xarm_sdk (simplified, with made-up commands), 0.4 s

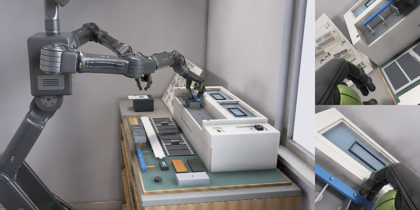R 680 64 179, 7 0 -100, 100 1 7, 14, tips 15 31 124, 25 61 125, 6 58 124, -10 43 56, -22 42 51. L 445 259 182, 0 0 -100, -100 0 0, 11, tips 15 -34 124, 23 -60 125, 6 -60 125, -10 -40 66, -21 -40 59. Base. Camera 197 -1763 639, 15 95 -26, 99 -16 1
right.set_servo_cartesian([679.5, 64.5, 178.8, 176.0, -0.2, 90.4])
right.set_gripper_position(123)
right.move_thumb(15.2, 31.1, 123.8)
right.move_index(24.7, 61.5, 125.2)
right.move_middle(6.0, 58.4, 123.9)
right.move_ring(-10.3, 42.7, 55.9)
right.move_little(-21.9, 41.7, 51.3)
left.set_servo_cartesian([444.8, 258.6, 181.6, -179.9, -0.1, -90.2])
left.set_gripper_position(101)
left.move_thumb(15.2, -33.7, 124.3)
left.move_index(23.4, -59.9, 125.1)
left.move_middle(6.5, -60.2, 125.3)
left.move_ring(-9.6, -40.3, 66.0)
left.move_little(-21.5, -39.5, 59.3)
base.move(0.0, 0.0, 0.0)

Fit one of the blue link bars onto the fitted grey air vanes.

right.set_servo_cartesian([669.6, 62.1, 196.6, 176.1, 0.3, 92.5])
right.set_gripper_position(130)
right.move_thumb(15.6, 34.0, 123.5)
right.move_index(23.2, 60.7, 124.8)
right.move_middle(6.0, 60.4, 124.5)
right.move_ring(-10.3, 40.2, 65.4)
right.move_little(-20.9, 38.7, 59.3)
left.set_servo_cartesian([445.7, 258.7, 181.1, -179.9, 0.0, -90.2])
left.set_gripper_position(102)
left.move_thumb(15.3, -34.3, 123.9)
left.move_index(23.2, -59.3, 125.5)
left.move_middle(6.0, -59.7, 125.1)
left.move_ring(-9.6, -40.4, 65.7)
left.move_little(-21.5, -39.6, 59.1)
base.move(0.0, 0.1, 0.0)
